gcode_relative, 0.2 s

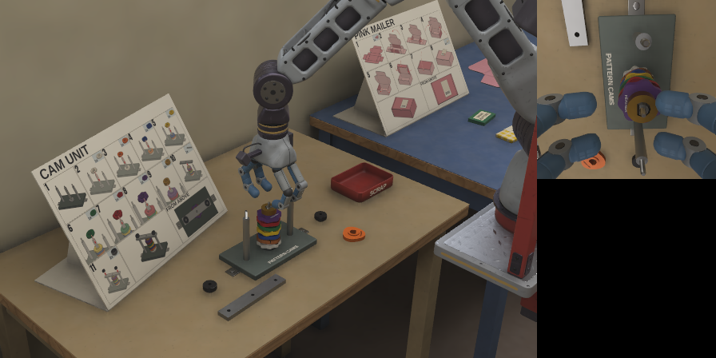R 671 384 920, -1 0 -100, 100 1 -1, 42, tips 19 -29 130, 18 29 130, -18 29 130, -18 -29 131. Base. Camera -291 1374 1746, 61 -62 -49, -71 -70 1

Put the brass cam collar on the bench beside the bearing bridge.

G91 G1 X10.0 Y-17.8 Z-13.0 A0.0 B0.0 C0.0 S42.2
